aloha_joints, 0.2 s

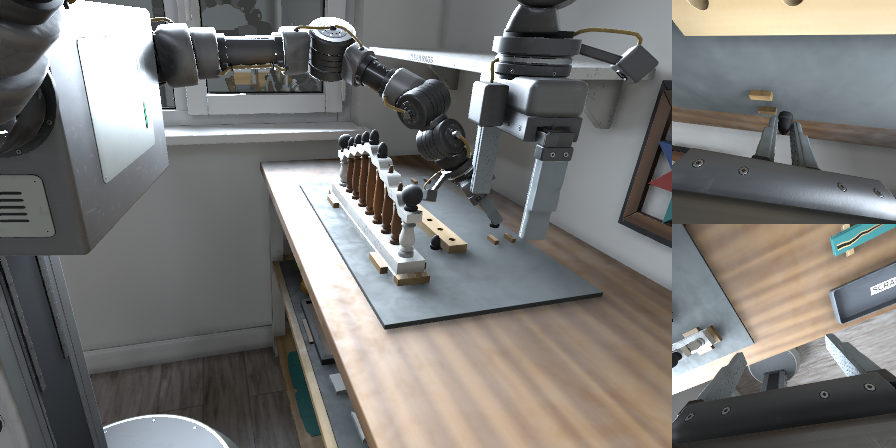R joints 130 21 -129 85 -71 39 148, 578 -247 1034, 0 0 -100, 0 -100 0, 110. L joints 96 16 -123 66 -37 -13 -41, 789 191 832, 64 -5 -76, 7 100 0, 18. Torso joints 638. Base. Camera 372 -642 1187, 9 91 -41, 100 -8 3
[1.682, 0.285, -2.143, 1.151, -0.646, -0.222, -0.713, 0.17, 2.271, 0.361, -2.244, 1.487, -1.248, 0.676, 2.583, 1.00, 0.638, 0.000, 0.000, 0.000]

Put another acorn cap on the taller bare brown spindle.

[1.785, 0.326, -2.132, 1.334, -0.732, -0.265, -0.617, 0.00, 2.271, 0.362, -2.244, 1.489, -1.247, 0.675, 2.585, 1.00, 0.638, 0.000, 0.000, 0.000]
